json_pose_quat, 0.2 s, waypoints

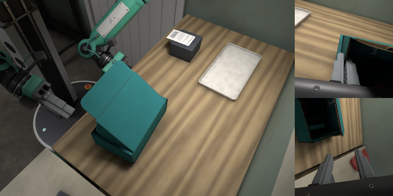R 463 -255 994, 80 17 -58, 58 3 81, 41. L 516 3 895, 92 5 -38, 7 -100 2, 3. Base. Camera 828 -412 1502, -32 50 -81, 85 53 -1
{"right": {"position": [0.463, -0.255, 0.994], "rotation": [0.274, 0.590, 0.665, 0.368], "gripper": 0.041}, "left": {"position": [0.516, 0.003, 0.895], "rotation": [0.009, -0.831, -0.034, -0.555], "gripper": 0.003}, "base": [0.000, 0.000, 0.000]}

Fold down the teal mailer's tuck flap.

{"right": {"position": [0.464, -0.240, 0.994], "rotation": [0.275, 0.593, 0.662, 0.367], "gripper": 0.038}, "left": {"position": [0.516, 0.002, 0.895], "rotation": [0.008, -0.831, -0.035, -0.555], "gripper": 0.004}}
